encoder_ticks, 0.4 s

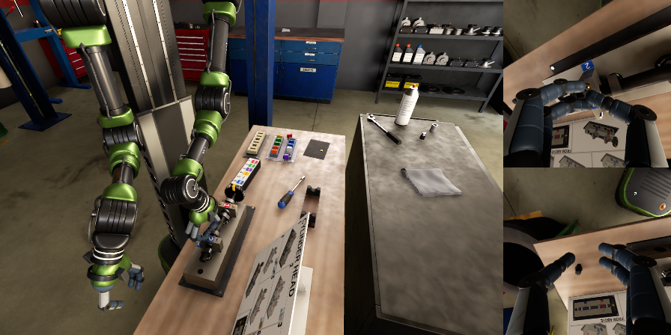R joints 24 -3 99 -27 -66 -135, 442 -432 942, 0 1 -100, -43 90 1, 35, tips 0 -27 146, 12 25 147, -12 25 147. L joints -52 30 52 -19 -106 -38, 421 -182 918, 1 -16 -99, -2 99 -16, 0, tips 0 7 127, 12 -11 132, -12 1 126. Torso joints 804. Base. Camera 907 -402 1599, -59 52 -62, 68 73 -2
2322,2011,3175,1741,1297,515,35,0,-27,146,12,25,147,-12,25,147,1454,2387,2635,1835,843,1618,0,0,7,127,12,-11,132,-12,1,126,804,0,0,2048

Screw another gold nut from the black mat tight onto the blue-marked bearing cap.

2322,2010,3178,1741,1296,515,35,0,-27,146,12,25,147,-12,25,147,1393,2351,2680,1618,1010,1184,0,0,-9,116,12,10,117,-12,6,122,804,0,0,2048
